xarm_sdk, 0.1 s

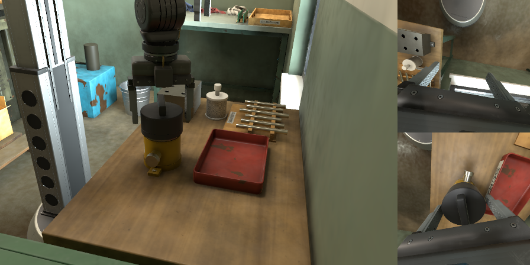R 503 -403 113, 0 0 -100, 87 49 0, 99. L 442 118 242, 0 0 -100, 0 100 0, 110. Camera 738 -982 403, -23 85 -47, 96 27 4
right.set_servo_cartesian([503.3, -403.1, 112.8, -180.0, 0.1, 119.1])
right.set_gripper_position(765)
left.set_servo_cartesian([442.2, 118.1, 241.7, 180.0, 0.0, -180.0])
left.set_gripper_position(850)

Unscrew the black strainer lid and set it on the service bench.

right.set_servo_cartesian([503.6, -403.2, 115.6, -180.0, 0.0, 106.1])
left.set_servo_cartesian([441.9, 118.3, 242.0, 180.0, 0.0, -180.0])
